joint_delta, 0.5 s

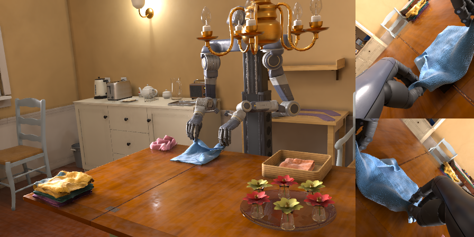R joints -52 -14 29 109 -4 -46 8, 439 -98 843, 26 1 -97, 92 31 25, 0, tips 19 48 121, 22 62 128, 2 49 124, -13 47 122, -28 49 109. L joints -57 -15 27 108 -17 -48 26, 432 89 832, 25 1 -97, -94 22 -25, 0, tips 20 -45 122, 22 -60 127, 6 -54 125, -13 -49 121, -28 -51 109. Torso joints 628. Base. Camera 2021 1115 1362, -75 -63 -19, -63 77 -7

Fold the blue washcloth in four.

R492500529498571506431500t503534477i497465484m503491495l500501500 L512517470505430447576500t502463476i497530485m499512493r500500500l500499500
